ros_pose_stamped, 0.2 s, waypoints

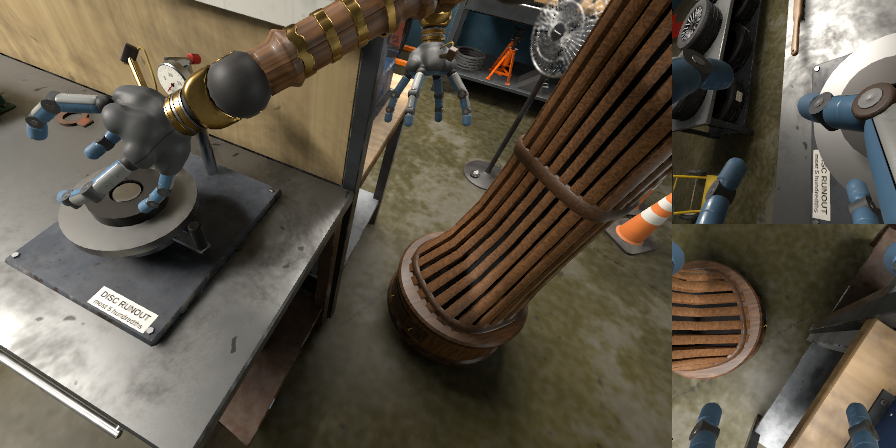R 379 -179 1074, 10 49 -86, 57 -74 -35, 195, tips 0 -110 179, 109 0 179, 0 109 179, -109 0 179. L 1114 -30 1190, 85 -22 -48, -25 -97 0, 77, tips 0 30 179, 67 0 179, 0 -67 179, -110 0 179. Camera 917 460 1559, -28 -57 -77, -94 34 9
right_pose: {position: {x: 0.3789, y: -0.1787, z: 1.0739}, orientation: {x: -0.925, y: -0.278, z: -0.125, w: 0.229}}
right_gripper: {position: 0.1954}
right_thumb: {thumb_x: 0.0000, thumb_y: -0.1096, thumb_z: 0.1789}
right_index: {index_x: 0.1094, index_y: 0.0000, index_z: 0.1790}
right_middle: {middle_x: 0.0000, middle_y: 0.1094, middle_z: 0.1790}
right_ring: {ring_x: -0.1094, ring_y: 0.0000, ring_z: 0.1790}
left_pose: {position: {x: 1.1137, y: -0.0300, z: 1.1902}, orientation: {x: 0.854, y: -0.110, z: 0.505, w: 0.064}}
left_gripper: {position: 0.0774}
left_thumb: {thumb_x: 0.0000, thumb_y: 0.0297, thumb_z: 0.1790}
left_index: {index_x: 0.0672, index_y: 0.0000, index_z: 0.1791}
left_middle: {middle_x: 0.0000, middle_y: -0.0672, middle_z: 0.1791}
left_ring: {ring_x: -0.1098, ring_y: 0.0000, ring_z: 0.1788}

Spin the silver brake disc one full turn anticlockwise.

right_pose: {position: {x: 0.3788, y: -0.1787, z: 1.0740}, orientation: {x: -0.925, y: -0.278, z: -0.125, w: 0.228}}
left_pose: {position: {x: 1.1119, y: -0.0286, z: 1.1902}, orientation: {x: 0.854, y: -0.110, z: 0.505, w: 0.064}}
left_gripper: {position: 0.0775}
left_thumb: {thumb_x: 0.0000, thumb_y: 0.0296, thumb_z: 0.1790}
left_index: {index_x: 0.0673, index_y: 0.0000, index_z: 0.1790}
left_middle: {middle_x: 0.0000, middle_y: -0.0673, middle_z: 0.1790}
left_ring: {ring_x: -0.1099, ring_y: 0.0000, ring_z: 0.1788}
